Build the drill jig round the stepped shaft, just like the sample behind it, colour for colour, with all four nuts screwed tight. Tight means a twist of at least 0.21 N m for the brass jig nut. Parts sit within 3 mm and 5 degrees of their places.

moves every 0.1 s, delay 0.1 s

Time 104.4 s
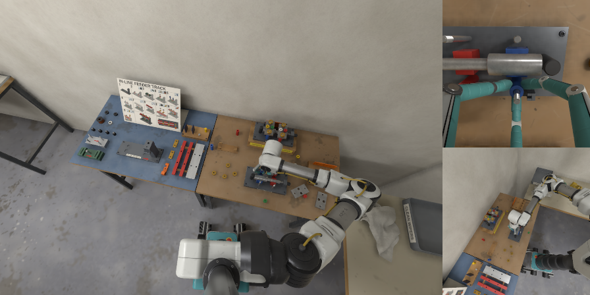C563 R563773351501600501427500568018t500485698i513508699m486508699e631680293

Rt500498500i502501500m499501500
Rt500498500i502501500m498501500
Rt500498500i502501500
Rt500498500m498501500
Rt500498501i502501500
Rt500498501
Rm499500500
Rt500499500
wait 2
R499492499t500498500i502501500m498501500
R499483499
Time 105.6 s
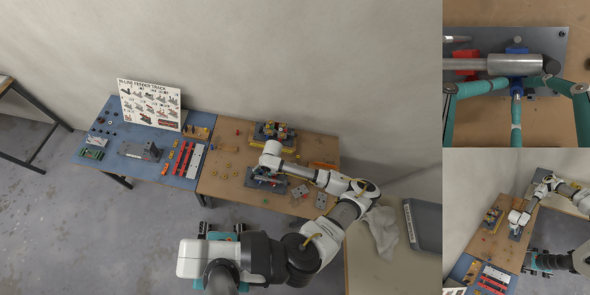C563 R563773351501600501427500568027t500480699i517510699m483510699e631680293

R499469500
R498460500e506481500
R494462502
R486472506
R471485516
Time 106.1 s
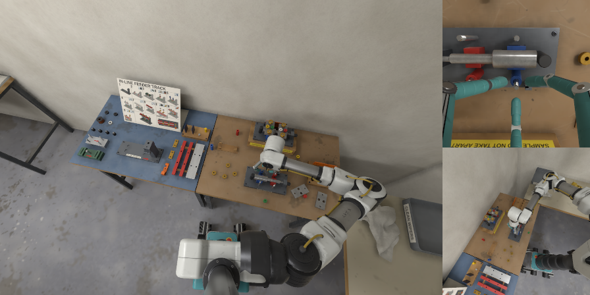C563 R562761351501600501427500568031t500478699i519511699m481511699e631674294

R456493526
R442498534
R433499539e448509551
R429498541500500500500e442507550
R428498542e438504547
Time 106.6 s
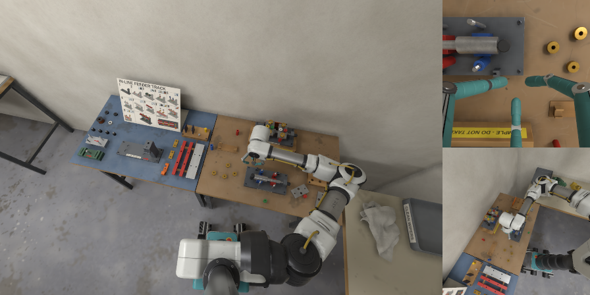C563 R541758364501600500427500568031t500478699i519511699m481511699e612678314

R429502541
R429506542
R429513541
R430520541
R433525539
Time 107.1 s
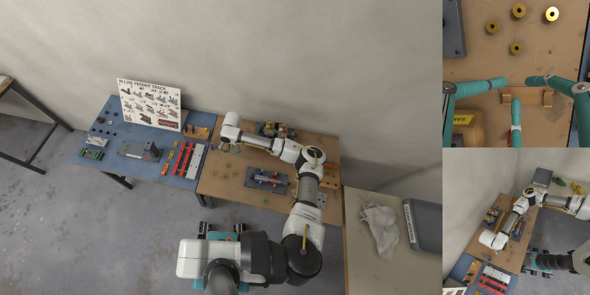C563 R512761383501600499427501568031t500478699i519511699m481511699e581681330

R439526536
R453521527e437505507
R468515518
R484508509
R493503504
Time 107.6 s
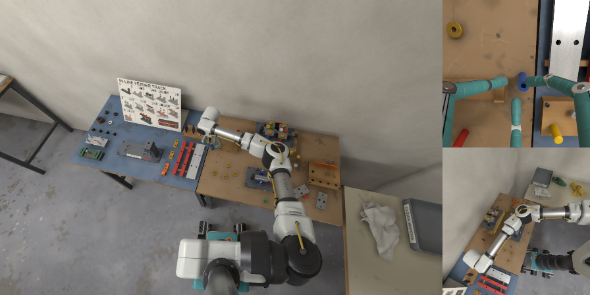C563 R491771395501600499427501568031t500478699i519511699m481511699e557683333

hold
hold
hold
R500502499
R500505499
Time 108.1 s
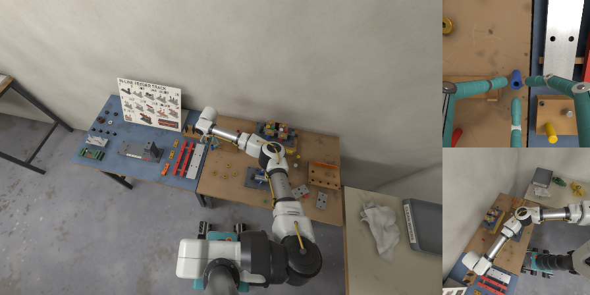C563 R490771396500600500427500568031t500478699i519511699m481511699e556683333

R500511499
R499515499
R499515498500500501500
R499512499
R499506499
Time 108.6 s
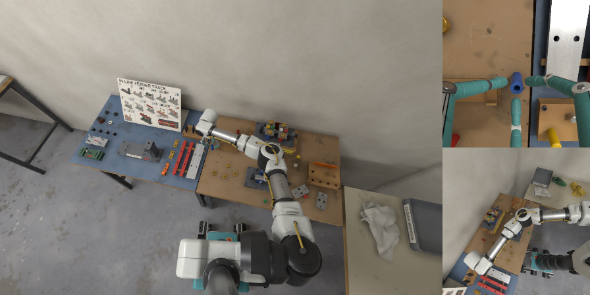C563 R490777396500600500427500568031t500478699i519511699m481511699e555686332

hold
hold
hold
Rt500502500i498499500m502499500
Rt500508500i493496500m507496500
Rt500501500i499499500m502499500
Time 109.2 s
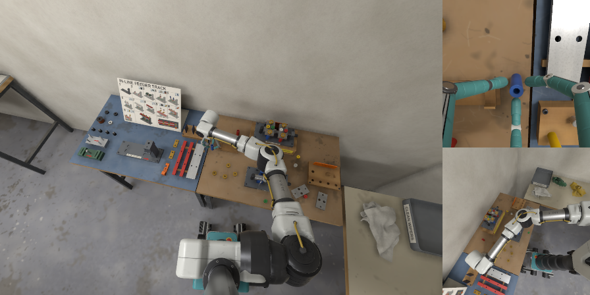C563 R490778396500600500427500568025t500482699i516509699m484509699e555687332

Rt500507498i491495497m509495497
Rt500504500i497499500m503499500
Rt500503501i498499501m502499501
Rt500502499i496497499m504498499
Rt500509496i487492494m513492494
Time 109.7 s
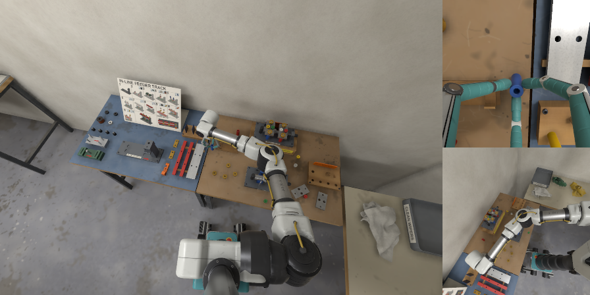C563 R490778396500600500427499568017t500485700i513508699m487507699e555687332

Rt500515493i479488490m521488490
hold
Rm519489492
hold
R499497498
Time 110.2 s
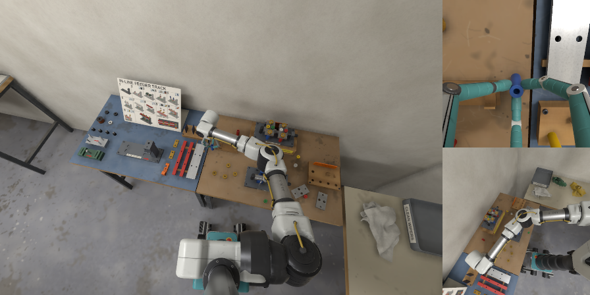C563 R490778396500600500427500568014t500487698i512507698m489507698e555687332

R502492496500499499500
R507485492500497499500
R519471482500492500500
R532457471500487500500e560481500
R544446460500481500500e575475496
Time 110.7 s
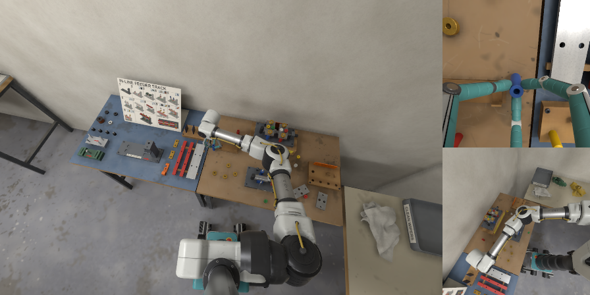C563 R496770391500600501422499562014t500487698i512507698m489507698e567684332

R553442451499478500500e579472490
R557448447499476500500e578475483
R558458446499475500500e573478477
R557474445498474499500e568484471
R557486446498474499500e565488465
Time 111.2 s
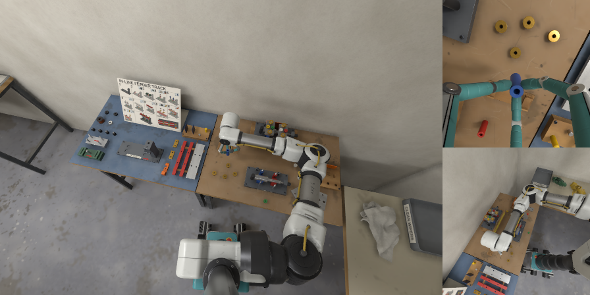C563 R519751370499600502405499532014t500487698i512507698m489507698e599674324

R557494446498475499500
R557498446499475499500t500513496i480489491m519489491
R557499446499475499500
R557499446499475499500
R554498449499477499500
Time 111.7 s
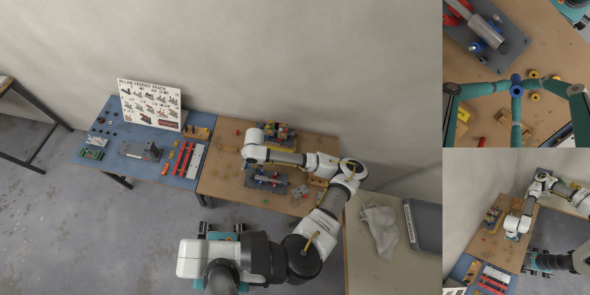C563 R543750348500600501400500495014t500486698i512507698m489506698e624671305

R548499454499479500500
R536502465499484500500
R524504476499489500500
R512504487499494499500
hold
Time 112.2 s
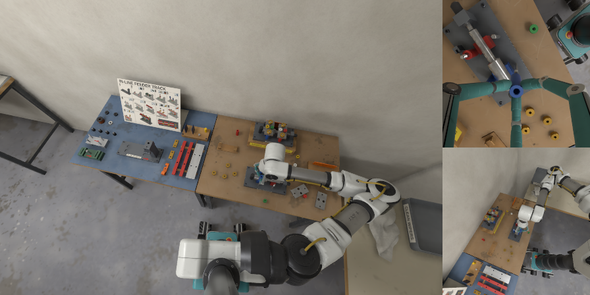C563 R558751334499600500404499472014t500486698i512507698m489506698e636668288

hold
hold
R498501499500500501500
R499504500
R499505500
